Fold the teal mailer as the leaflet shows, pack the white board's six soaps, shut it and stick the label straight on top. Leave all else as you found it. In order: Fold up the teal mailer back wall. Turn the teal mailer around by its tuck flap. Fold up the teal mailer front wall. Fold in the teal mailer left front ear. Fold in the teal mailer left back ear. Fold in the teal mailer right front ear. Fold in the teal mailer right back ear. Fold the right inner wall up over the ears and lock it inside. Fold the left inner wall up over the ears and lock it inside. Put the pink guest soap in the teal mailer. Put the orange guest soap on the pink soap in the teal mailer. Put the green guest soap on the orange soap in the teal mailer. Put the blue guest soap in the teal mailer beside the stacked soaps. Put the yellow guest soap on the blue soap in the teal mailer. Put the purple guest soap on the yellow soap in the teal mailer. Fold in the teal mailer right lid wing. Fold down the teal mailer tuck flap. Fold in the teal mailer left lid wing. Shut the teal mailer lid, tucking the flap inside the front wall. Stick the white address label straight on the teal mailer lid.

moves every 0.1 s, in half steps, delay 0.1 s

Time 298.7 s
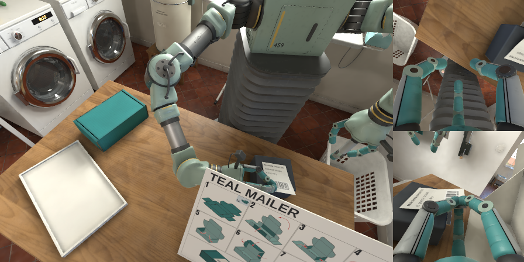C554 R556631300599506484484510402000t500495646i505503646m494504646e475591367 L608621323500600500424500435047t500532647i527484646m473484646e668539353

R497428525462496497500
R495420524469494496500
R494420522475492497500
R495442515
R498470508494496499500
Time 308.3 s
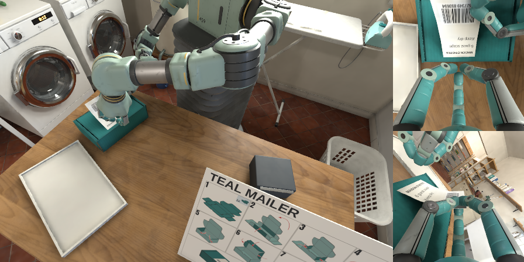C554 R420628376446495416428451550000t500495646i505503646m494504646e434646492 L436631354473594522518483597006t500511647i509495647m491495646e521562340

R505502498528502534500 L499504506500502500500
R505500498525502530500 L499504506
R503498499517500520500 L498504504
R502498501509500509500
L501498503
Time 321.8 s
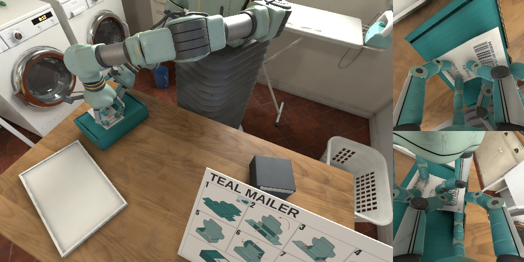C554 R417636379438550440432504574027t500480646i518510647m479512648e449650469 L425640364497600502423497563031t500524646i521489646m479489646e494562361

Li500498502
Rm501499499 L504520500
hold
Rm501499500 Lt500502501
Li501498502
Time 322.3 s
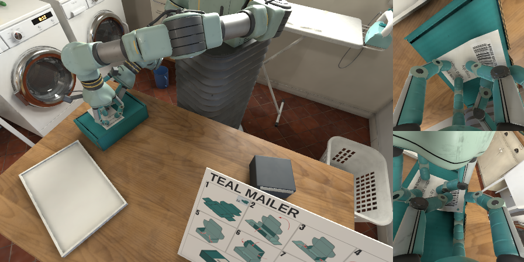C554 R417636379438550440432504574026t500480646i518510647m481511647e449650469 L425640364500600499423500563031t500523646i520489646m479488646e493562363

Rm501499500 Lm499498502
hold
Li501497502
R501500498
R500500496 Lt500503501
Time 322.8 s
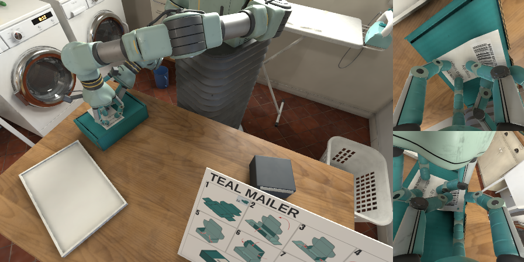C554 R417636379438550440432504574025t500480646i518510647m482511647e449650468 L425640364500600499423500563031t500523646i520489646m479488646e493562363

Li502497501m499497502
Rm499499500
hold
hold
R500498504 Li502496502
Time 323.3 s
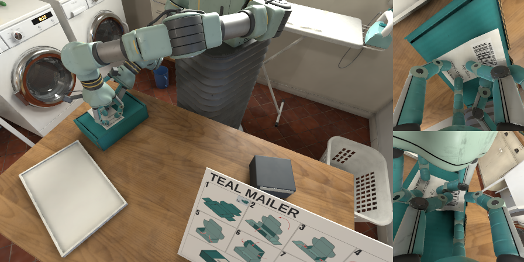C554 R417636378438550440432504574025t500480646i518510647m483511646e449650468 L425640364500600500423500563031t500523646i520489646m479488646e493562363

R497498510m498498500
R492498516 Lt500504502
R489498522m499500500 Lm499497503
R489496528m500502500
R487494531m500503500 Li503496502
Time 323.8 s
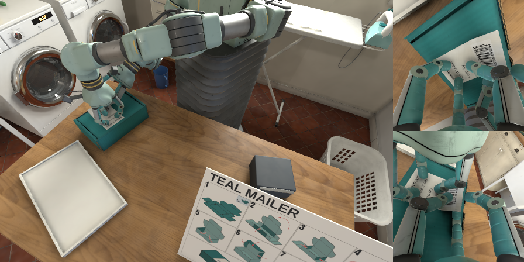C554 R416636380438550440432504573025t500480646i518510647m480505647e448650471 L425640364500600500423500563031t500523647i520489646m479488647e493562363

R484494537m502506499 Lm499496502
R482492536m503509499 Lt500503501m498495502
R486494529m504511499
Rm504512499 Lt500501500i503495502m497493502
R495494511m505514500 Li504494502
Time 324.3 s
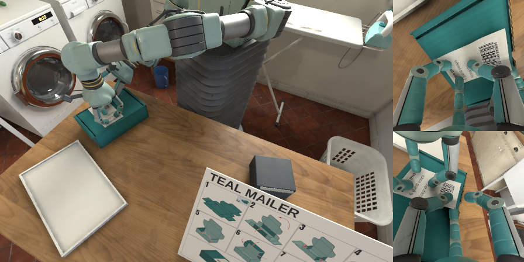C554 R414635386438550439432505573026t500480646i518510647m478502646e446651475 L424640364499600500423499564031t500527648i520489646m481491646e493562363

Rm505515500 Lt500499499m496492502
Rm504515500 Lt500499500
Rm503513500 Lt500498500i505494503m496491503
Rm500499500 L506524496i505494503
Rm499494501 L508526497t500499500m496492503
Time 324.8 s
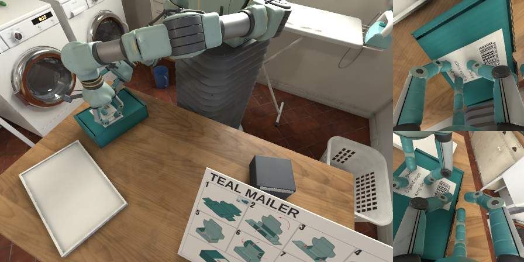C554 R413635387438550440432504574027t500480646i518510647m484517646e445650476 L424640364499600500423500563031t500525647i520488646m480489646e492562363

R502498496502500501500 L509528495i506495503
R502500496505500503500 L509530495m495492503
R501500498511500505500m500498500
R500500500516500508500 Lt500499500i506496503m495492504
R499500502520500510500 Li507496503
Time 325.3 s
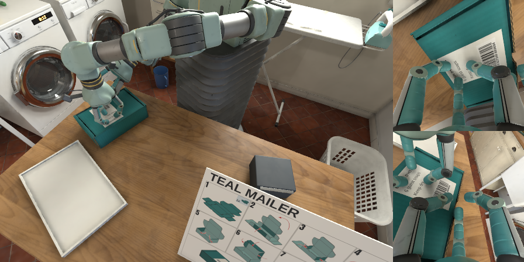C554 R413635387437551442432500574025t500480646i518510647m482511647e444649474 L424640364499600499423500563031t500524647i520487646m480488646e492562363

R498500504520500510500 Lm494492504
R498502504520500510500
R498500504520500510500
R498500504520500510500 Li508496504
R497500505518500509500 Lm493491504
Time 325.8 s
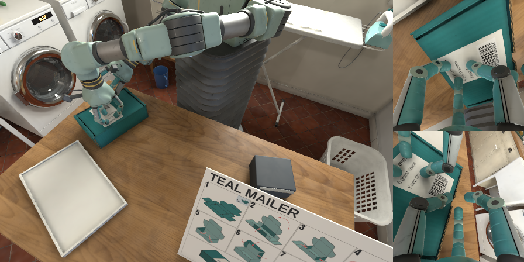C554 R412636389433555450433484572025t500480646i518510647m482510647e439645472 L424640364499600500423500563031t500524647i520487646m480488646e492562363

R496502507514500507500
R496502509511500505500 Li509497504
R497500505507500504500 Lt500498500
Lm492491505
hold
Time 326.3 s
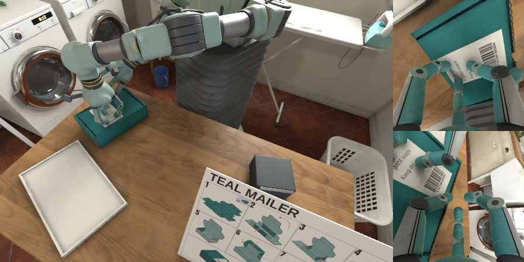C554 R411636391430556455434475571025t500480646i518510647m482510647e437643472 L424640364499600499423500563031t500524647i520487646m480488646e492562364

Li510497504m492490505
hold
Lm491489505
Lt500501500i510496504
hold
Lt500501499i511496504
R502500496 Lm490488505
Lt500501500
hold
Li512496504m489488505
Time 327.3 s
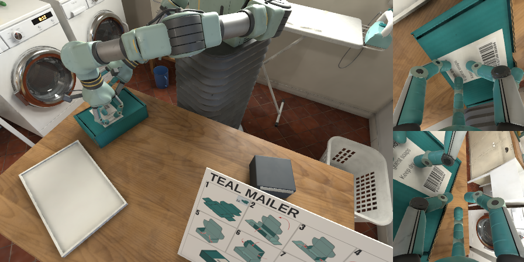C554 R411636391430556455434475571025t500480646i518510647m482510647e437643472 L424640364500600499422501563030t500524646i520488646m481489646e492562364

hold
R497486505t500491500i507505500m493504500 L509524495m488487505
R487462518t500483500i515509500m485509500 L509514495
R473440532t500483500 L509502495
R465430541m490506500 L509492495i513496504
R463428544t500496500 L513488509502506501500m488489503
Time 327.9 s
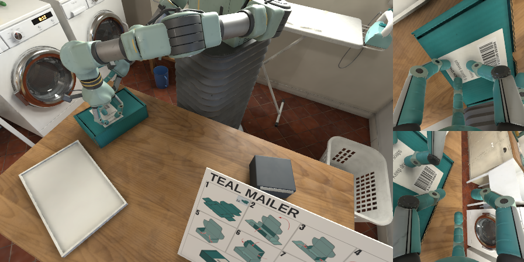C554 R407628395430556455434475571058t500462646i531518647m468518647e430638473 L424639364500600499423501563039t500524646i526487649m476483649e493561363

R460426545i502501500 L522490533502514501500i506497502m492493502
R459424547 L525498544501518503500i500499500m496497500
R457424546 L520510532499512502500i496500499m506507498
R465436539 L511518514i491503497m509510497
R481462522 L505520504i490503497m510510497
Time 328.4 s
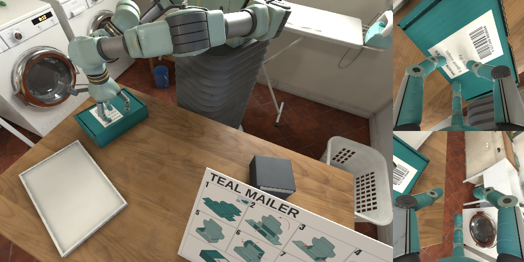C554 R398613405430556455434474570061t500461646i533519647m467519647e418626479 L428639369499600499428500569044t500525647i530485649m473482649e495558361

Li489504497m508508497
L504516502i490503497m506507497
L502508501i492502498
L504496502i494502499m503504499
L480488508t500499500i499500500m501502500
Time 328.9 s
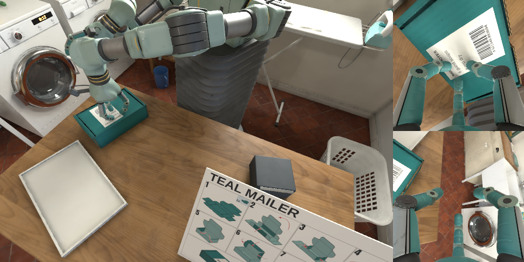C554 R397611406430556455434474570061t500461646i533519647m467519647e417625480 L428640369500600499428501570029t500524646i517489645m480488646e495559361

L441484516t500496499i499502499m504503499
L427492522t500500501i504499501m499498501
L449510517t500501500m498498501
L483522507i503498502
L500518500
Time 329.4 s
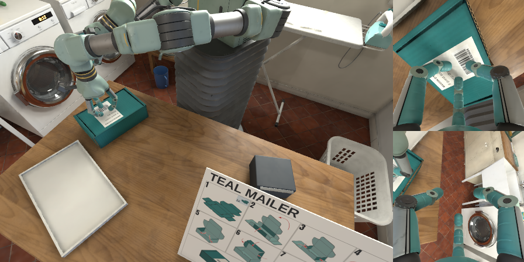C554 R397611406430556455434475571061t500461646i533519647m467519647e416624480 L417640373500600500428500569030t500524646i520488646m480489646e486564371

L505514498
Li502499501m499499501
L504506500
L504494500i502498502m499497502
L496484507508500506500m498497502
